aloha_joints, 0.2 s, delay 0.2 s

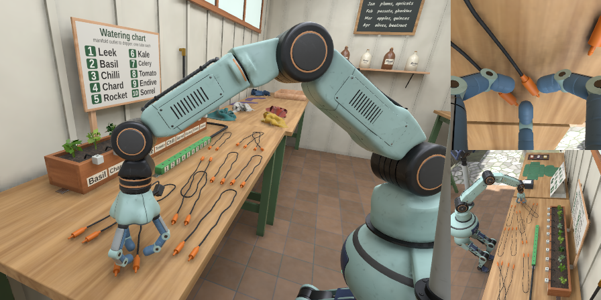R joints -41 40 77 1 53 -126, 420 421 19, -6 13 -99, -97 24 9, 29, tips 0 -23 133, 20 11 133, -20 11 133. Torso joints 186. Base. Camera 63 679 418, 47 -81 -35, -85 -52 6
[-0.707, 0.695, 1.337, 0.023, 0.924, -2.207, 0.21, 0.000, -0.023, 0.133, 0.020, 0.011, 0.133, -0.020, 0.011, 0.133, 0.186, 0.000, 0.000, 0.000]

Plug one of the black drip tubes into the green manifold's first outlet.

[-0.706, 0.732, 1.327, 0.024, 0.898, -2.226, 0.21, 0.000, -0.023, 0.133, 0.019, 0.011, 0.133, -0.020, 0.011, 0.133, 0.186, 0.000, 0.000, 0.000]
